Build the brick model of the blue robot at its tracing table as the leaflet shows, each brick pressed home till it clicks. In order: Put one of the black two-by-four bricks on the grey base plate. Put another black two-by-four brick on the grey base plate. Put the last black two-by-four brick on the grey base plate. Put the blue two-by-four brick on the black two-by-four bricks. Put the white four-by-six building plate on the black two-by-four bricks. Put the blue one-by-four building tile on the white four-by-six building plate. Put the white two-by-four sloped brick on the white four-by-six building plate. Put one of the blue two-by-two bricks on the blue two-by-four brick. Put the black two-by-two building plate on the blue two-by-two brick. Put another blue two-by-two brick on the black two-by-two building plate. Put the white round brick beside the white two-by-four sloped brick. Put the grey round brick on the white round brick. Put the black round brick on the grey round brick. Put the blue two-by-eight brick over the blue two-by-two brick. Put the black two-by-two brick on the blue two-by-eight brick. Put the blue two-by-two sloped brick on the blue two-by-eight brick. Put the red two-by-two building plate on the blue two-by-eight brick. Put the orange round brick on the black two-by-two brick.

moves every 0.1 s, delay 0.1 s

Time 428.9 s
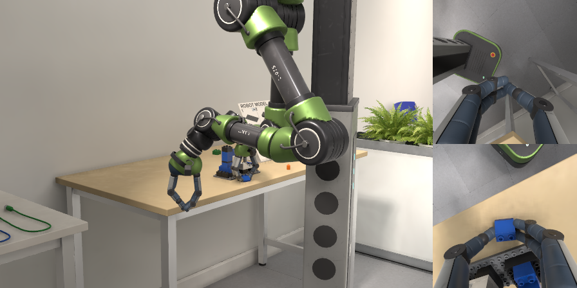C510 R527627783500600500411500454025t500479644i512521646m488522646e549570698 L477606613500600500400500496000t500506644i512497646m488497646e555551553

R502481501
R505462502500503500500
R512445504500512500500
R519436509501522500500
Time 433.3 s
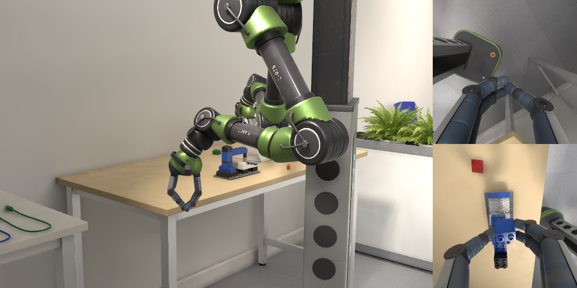C510 R528594816502600497575496434025t500479644i512521646m488522646e547566725 L477606613500600500400500496000t500506644i512497646m488497646e555551552

hold
hold
hold
hold
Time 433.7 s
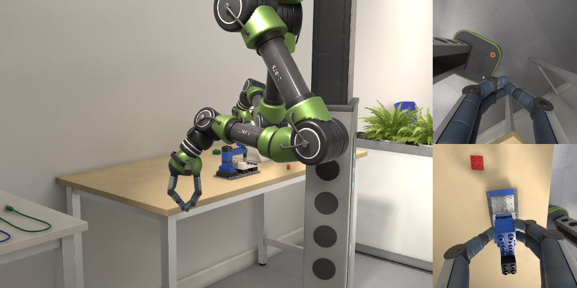C510 R526598816502600497573497431025t500479644i512521646m488522646e546566723 L477606613500600500400500496000t500506644i512497646m488497646e555551553

R501502500
R501504500500501501500
R501505500
R500505500
R500507499
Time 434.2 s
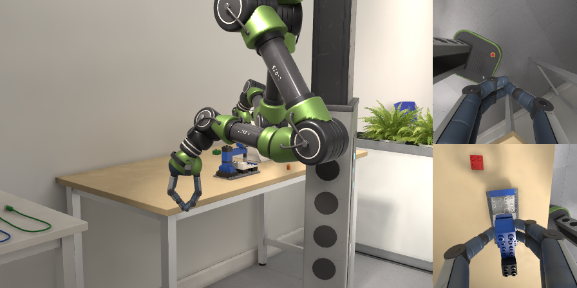C510 R526599816502600497572497431025t500479644i512521646m488522646e547566723 L477606613500600500400500496000t500506644i512497646m488497646e555551553

R500509499
R501511499499500501500
R501513498
R501512499
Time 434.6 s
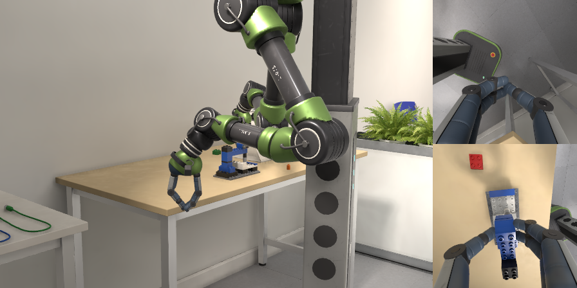C510 R526600816501600498572498431025t500479644i512521646m488522646e547566723 L477606613500600500400500496000t500506644i512497646m488497646e555551553

hold
R500507499t500527488i500478492m500478492
R500503499500500499500
R500502499
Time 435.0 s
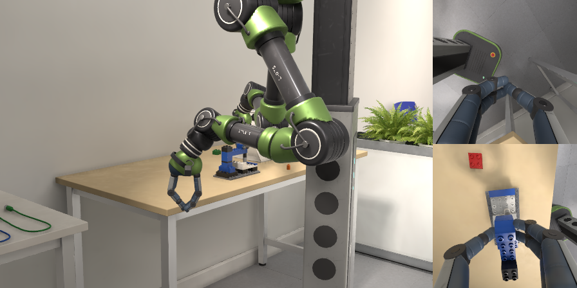C510 R526601816501600497572498431025t500479644i512521646m488521646e547566723 L477606612500600500400500496000t500506644i512497646m488497646e555551553

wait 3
R500501499t500520491i500483494m500483494
R500499499t500507498i500494499m500494499
Rt500499500i500501500m500501500
R500498499t500498500i500502500m500502500
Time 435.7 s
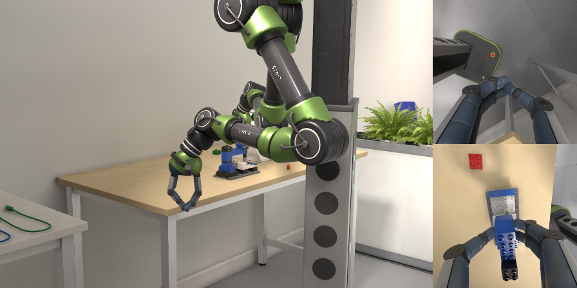C510 R526600816501600497572497431027t500478644i512522646m488522646e547566723 L477606613500600500400500496000t500506644i512497646m488497646e555551553

R500494499t500497500i500503500m500503500
R500487500t500497500i500504500m500504500
R501476502t500487501i500512500m500512500
R504468508501501500500t500488501
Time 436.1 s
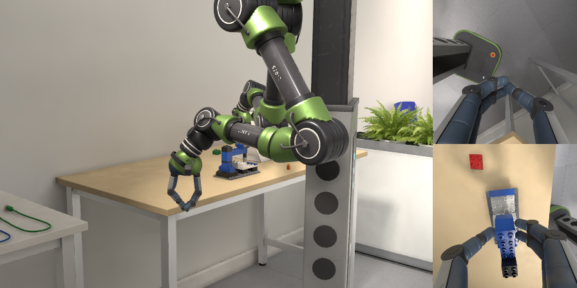C510 R525598816501600497572497431034t500475644i512526646m488526647e547566723 L477606613500600500400500496000t500506644i512497646m488497646e555551553

R511467525501503500500
R518473544501505500500
R524487561501507501500
R526502568501507501500
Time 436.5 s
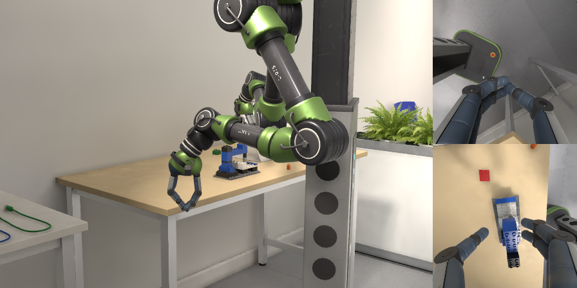C510 R529589824501600498570498428055t500464645i512535646m488535647e547564730 L477606613500600500400500496000t500506644i512497646m488497646e555551553

R526520567502506501500
R524534561502505501500
R519550547502504500500
R513559533502503500500
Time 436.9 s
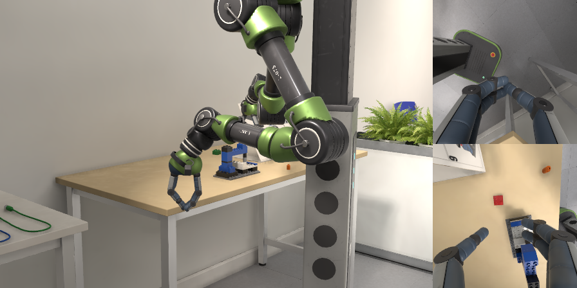C510 R537595845500600499565499424055t500463645i512536646m488536647e549556746 L477606613500600500400500496000t500506644i512497646m488497646e555551553

R508558518
R504550508
R502534502
hold
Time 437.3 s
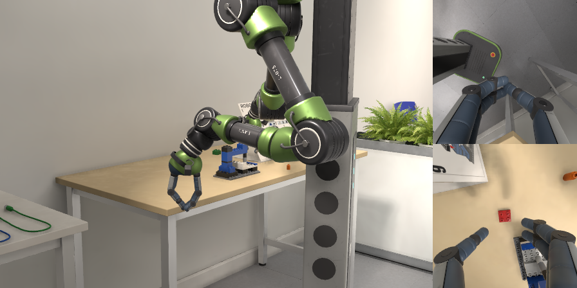C510 R539612851500600499563499423055t500463645i512536646m488536647e550553752 L477606613500600500400500496000t500506644i512497646m488497646e555551553

hold
hold
hold
hold
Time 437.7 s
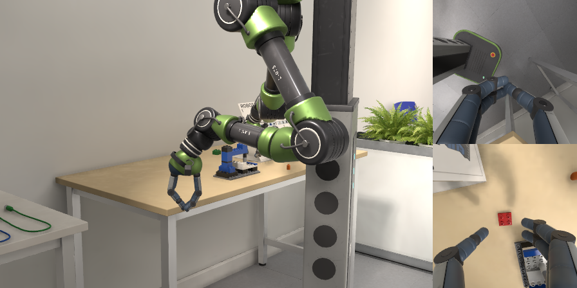C510 R539616852500600500563500423055t500463645i512536646m488536647e550553752 L477606613500600500400500496000t500506644i512497646m488497646e555551553

R500505499t500504500i500496500m500496500
R500511499t500505500i500495500m500495500
R500518499
R500521499500501500500t500505500i500495500m500495500
R500521499t500505500i500495500m500495500
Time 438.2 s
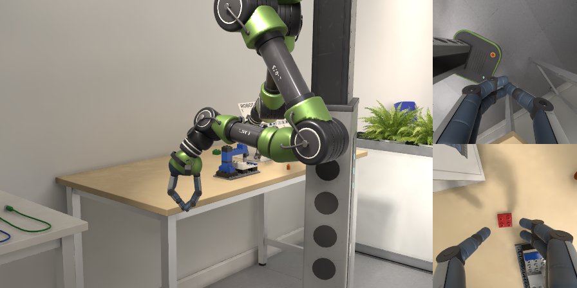C510 R539618852500600500563500423047t500467645i512532646m488532647e550552752 L477606613500600500400500496000t500506644i512497646m488497646e555551553

R500518499t500505500m500495500
R500513499t500505500i500496500m500495500
R500509498t500505500i500496500m500495500
R501505499t500505500i500496500m500495500
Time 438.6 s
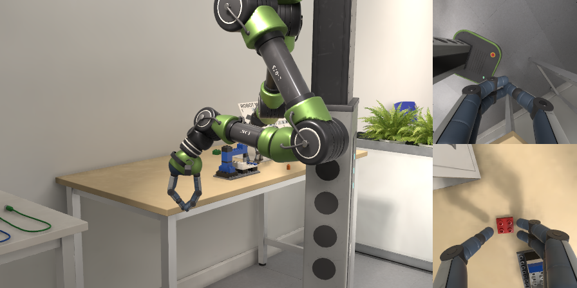C510 R539625852500600500563500422036t500474645i512527646m488526647e550551753 L477606613500600500400500496000t500506644i512497646m488497646e555551553

Rt500505500i500496500m500495500
Rt500505500i500496500m500495500
Rt500505500i500496500m500495500
R500499499t500504500i500496500m500495500
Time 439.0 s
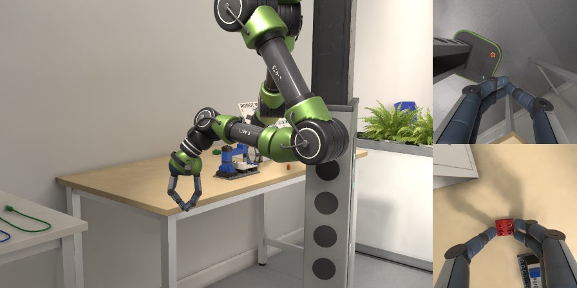C510 R539626852500600500563500422026t500479645i512523646m488521647e550551754 L477606613500600500400500496000t500506644i512497646m488497646e555551553

Rt500504500i500496500m500495500
Rt500504500i500496500m500495500
Rt500505500i500496500m500495500
Rt500499500i500496500m500500499
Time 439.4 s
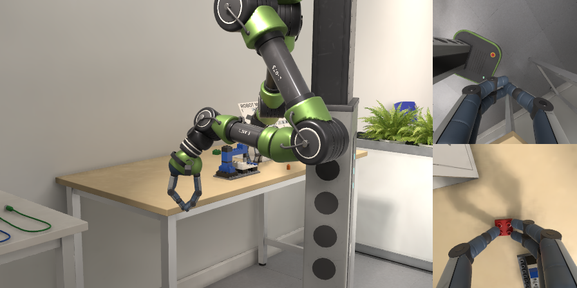C510 R539626852500600500563500422017t500483645i512518646m488516647e550551754 L477606613500600500400500496000t500506644i512497646m488497646e555551553

Ri500496501
Rt500501499i500501500m500498499
Rt500508498i500497499m500494499
Ri500497498
hold
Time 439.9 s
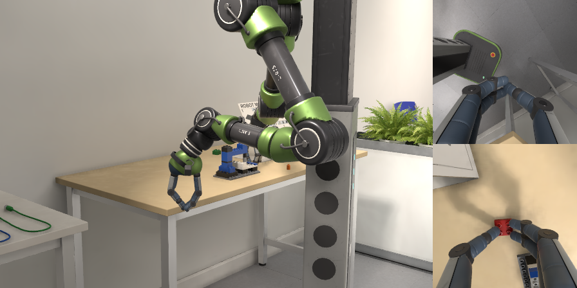C510 R539626852500600500563500422015t500484645i512516647m488516647e550551754 L477606613500600500400500496000t500506644i512497646m488497646e555551553

Rt500508497i500496498m500494498
Ri500496499m500493498
Rt500509497i500496499
Rt500510496i500496499m500491497
Rt500511496i500495499
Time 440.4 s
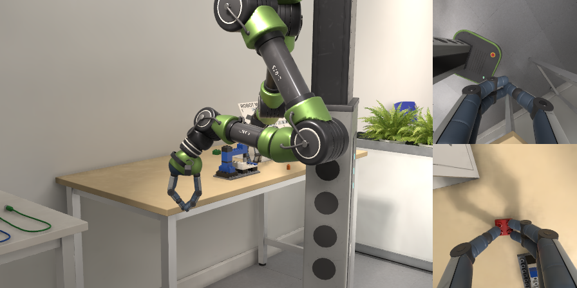C510 R539626852500600500563500422014t500484646i512514646m488516647e550551754 L477606613500600500400500496000t500506644i512497646m488497646e555551553

Rt500512495i500494498m500490496
hold
Rt500513495i500493498m500489496
Ri500494498
Rt500512495i500493498m500491497
R500492498i500493497
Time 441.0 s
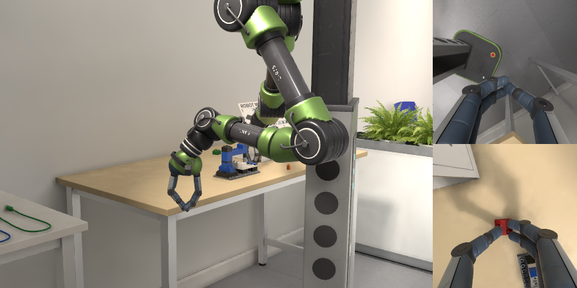C510 R539626852500600500563500422009t500487645i512513645m488513646e550551754 L477606613500600500400500496000t500506644i512497646m488497646e555551553

R500476498t500513494i500492497m500490496
R499455496
R497434493
R493424484500499500500
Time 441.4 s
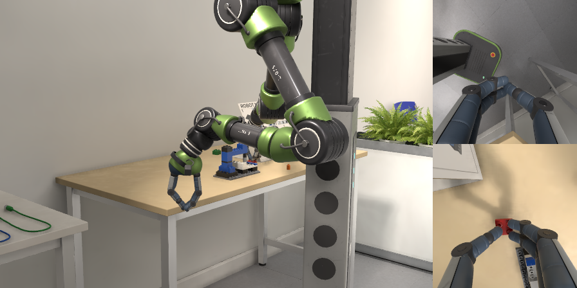C510 R539618851500600500563500422008t500488644i512514646m488513646e550552752 L477606613500600500400500496000t500506644i512497646m488497646e555551553

R488423472
R481431459499497500500
R475443445499497499500
R470456435498495499500
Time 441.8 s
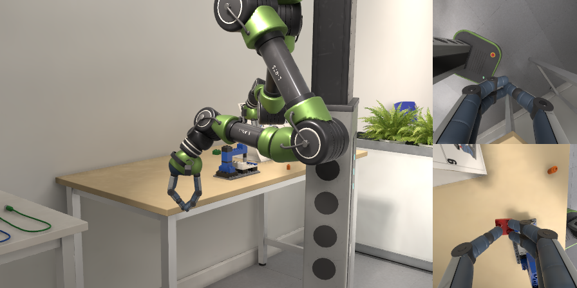C510 R534594841500600501564500424008t500488644i512514646m488513646e548558743 L477606613500600500400500496000t500506644i512497646m488497646e555551553

R466470426498494499500
R465485424498493499500
R465501424498493499500
R471515436498493499500
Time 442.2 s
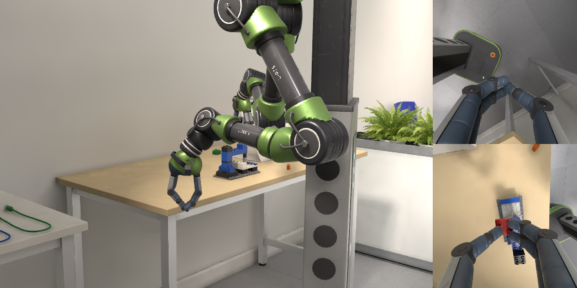C510 R525587822501600500569499427008t500488644i512514646m488513646e546563732 L477606613500600500400500496000t500506644i512497646m488497646e555551552

R480526454
R489527474
R495520488
R498510495
